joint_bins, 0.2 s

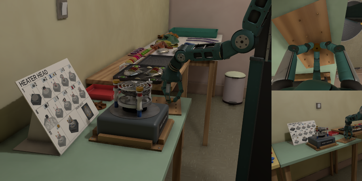R joints 84 10 70 -20 -44 -149, 95 -414 34, 0 0 -100, 27 96 0, 20, tips 0 -18 152, 16 9 152, -16 9 152. Torso joints 839. Base. Camera 1310 316 517, -75 -58 -30, -61 79 1

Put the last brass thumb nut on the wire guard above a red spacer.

128 124 157 135 104 117 10 128 128 128 128 128 128 128 128 128 128 128 128 128
